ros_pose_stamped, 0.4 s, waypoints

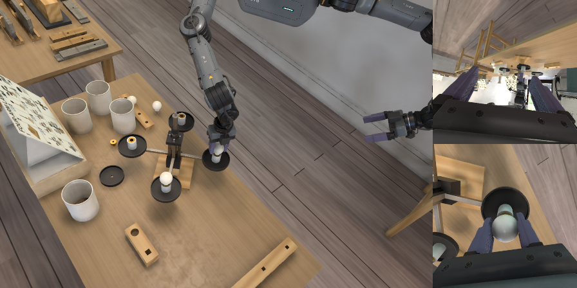R 547 -9 217, 0 -1 -100, -62 78 -1, 43. L 312 498 349, 7 -78 -62, 100 9 0, 94. Base. Camera 1275 128 1145, -62 -13 -77, -34 93 12
right_pose: {position: {x: 0.5474, y: -0.0093, z: 0.2172}, orientation: {x: -0.328, y: 0.945, z: -0.005, w: 0.001}}
right_gripper: {position: 0.0432}
left_pose: {position: {x: 0.3123, y: 0.4984, z: 0.3494}, orientation: {x: 0.608, y: 0.664, z: -0.294, w: 0.322}}
left_gripper: {position: 0.0938}
base: {forward: 0.0000, left: 0.0000, turn_left: 0.000}

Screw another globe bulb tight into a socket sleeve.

right_pose: {position: {x: 0.5469, y: -0.0090, z: 0.2164}, orientation: {x: 0.081, y: 0.997, z: -0.004, w: -0.001}}
right_gripper: {position: 0.0404}
left_pose: {position: {x: 0.3124, y: 0.4984, z: 0.3493}, orientation: {x: 0.608, y: 0.664, z: -0.294, w: 0.321}}
left_gripper: {position: 0.0940}
